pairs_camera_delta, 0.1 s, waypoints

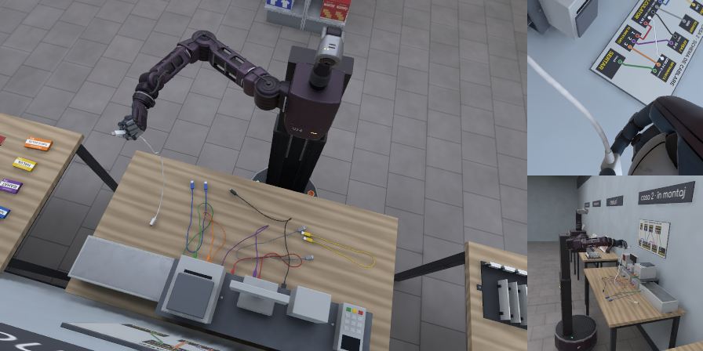R -453 -131 997, -80 59 -10, 58 75 -32, 7, tips 15 24 92, 16 48 93, 6 38 52, -9 37 46, -19 36 42. Base. Camera 2210, 6 -43 -90

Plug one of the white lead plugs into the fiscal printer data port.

position x=+0 y=+0 z=+0 rotation rx=-0.3 ry=+0.5 rz=+0.5 grip=-7 thumb thumb_x=-2 thumb_y=+7 thumb_z=-6 index index_x=+3 index_y=-14 index_z=-9 middle middle_x=+0 middle_y=+0 middle_z=+1 ring ring_x=+0 ring_y=-1 ring_z=+1 little little_x=+0 little_y=+0 little_z=+1 | base forward=+0 left=+0 turn_left=+0.0
